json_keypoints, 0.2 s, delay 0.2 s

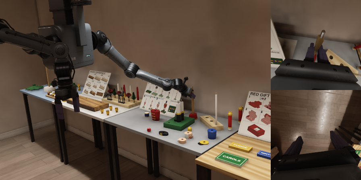R 349 -417 1160, 0 0 -100, 0 100 0, 94. L 572 667 966, 26 74 -62, 94 -34 0, 15. Base. Camera 1230 -1268 1532, -50 83 -23, 86 50 -7
{"right": {"points": [348.8, -416.6, 1280.2, 348.8, -473.6, 1160.2, 348.8, -359.6, 1160.2]}, "left": {"points": [540.1, 577.5, 1040.1, 588.5, 660.7, 966.2, 555.4, 672.5, 966.3]}, "base": [0.0, 0.0, 0.000]}

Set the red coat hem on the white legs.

{"left": {"points": [540.1, 577.5, 1057.1, 581.3, 663.2, 983.2, 562.5, 670.0, 983.2]}, "base": [0.0, -0.1, 0.000]}
